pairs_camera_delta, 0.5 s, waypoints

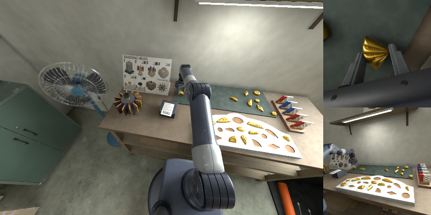R 168 -134 948, 0 62 79, -90 34 -26, 41. Base. Camera 707, 0 -61 -79

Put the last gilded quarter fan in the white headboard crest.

position x=+43 y=+13 z=-58 rotation rx=+0.0 ry=-0.6 rz=-0.9 grip=-3 | base forward=+0 left=+0 turn_left=+0.0
